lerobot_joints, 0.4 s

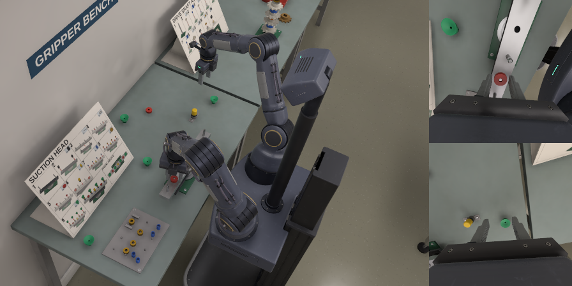R joints 5 29 -25 83 -8 62 -13, 480 -422 132, 0 -1 -100, -16 -99 1, 51. L joints -17 22 7 122 -29 48 -32, 347 107 106, 0 0 -100, -98 -22 0, 37. Torso joints 541. Base. Camera -67 1016 1571, 19 -60 -77, -90 -43 12
{"right_j1.pos": 4.5, "right_j2.pos": 29.2, "right_j3.pos": -24.6, "right_j4.pos": 82.7, "right_j5.pos": -7.6, "right_j6.pos": 61.6, "right_j7.pos": -13.0, "right_grip.pos": 46, "left_j1.pos": -16.7, "left_j2.pos": 22.2, "left_j3.pos": 7.3, "left_j4.pos": 122.0, "left_j5.pos": -28.9, "left_j6.pos": 48.0, "left_j7.pos": -31.8, "left_grip.pos": 33, "t1.pos": 540.8, "forward.pos": 0.0, "left.pos": 0.0, "turn_left.pos": 0.0}

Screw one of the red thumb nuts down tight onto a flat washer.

{"right_j1.pos": 4.5, "right_j2.pos": 29.2, "right_j3.pos": -24.6, "right_j4.pos": 82.7, "right_j5.pos": -7.6, "right_j6.pos": 61.6, "right_j7.pos": -13.1, "right_grip.pos": 46, "left_j1.pos": -25.1, "left_j2.pos": 22.1, "left_j3.pos": -2.6, "left_j4.pos": 122.1, "left_j5.pos": -24.5, "left_j6.pos": 46.4, "left_j7.pos": 13.1, "left_grip.pos": 33, "t1.pos": 540.8, "forward.pos": 0.1, "left.pos": 0.0, "turn_left.pos": 0.0}
